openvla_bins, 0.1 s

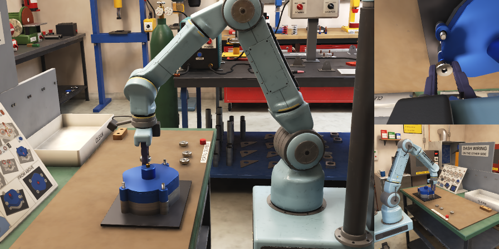R -115 86 1275, 2 95 30, 1 30 -95, 27. Base. Camera 563, -3 -95 -30

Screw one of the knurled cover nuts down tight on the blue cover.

129 128 128 128 140 132 2 128 128 128
